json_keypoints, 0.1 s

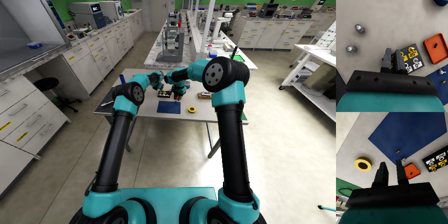R 709 -87 942, 0 3 -100, 58 81 3, 22. L 906 48 898, 50 -41 -76, -63 -77 0, 9. Camera 49 -1 1500, 68 -1 -74, -2 -100 0
{"right": {"points": [708.7, -90.4, 1062.1, 696.6, -103.9, 941.6, 721.2, -69.4, 942.8]}, "left": {"points": [845.9, 96.8, 989.9, 896.7, 36.8, 898.1, 915.0, 59.1, 898.2]}}

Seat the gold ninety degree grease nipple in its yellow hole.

{"right": {"points": [708.7, -90.4, 1062.1, 696.5, -103.8, 941.6, 721.2, -69.4, 942.8]}, "left": {"points": [845.8, 96.8, 980.5, 899.5, 40.2, 888.8, 912.2, 55.7, 888.9]}}
